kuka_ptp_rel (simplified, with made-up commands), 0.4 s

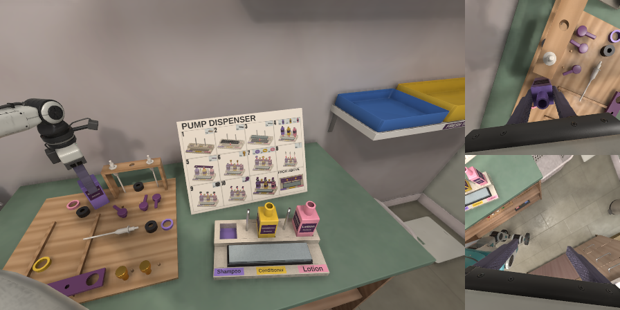R joints 17 116 10 112 -55 104 -155, 297 -412 387, 0 0 -100, 0 -100 0, 128. L joints 97 89 -109 72 94 -79 -36, 352 657 99, 0 0 -100, -33 -95 0, 48. Torso joints 395. Base. Head 26 38. Camera 148 38 577, 71 34 -62, 44 -90 0

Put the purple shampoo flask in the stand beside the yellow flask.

R: PTP_REL {A1 0.20, A2 -0.12, A3 -0.13, A4 0.02, A5 -0.07, A6 0.09, A7 -0.02}
L: PTP_REL {A1 1.38, A2 0.97, A3 1.84, A4 1.39, A5 -1.37, A6 -2.90, A7 0.40}
L: GRIP(41.7)
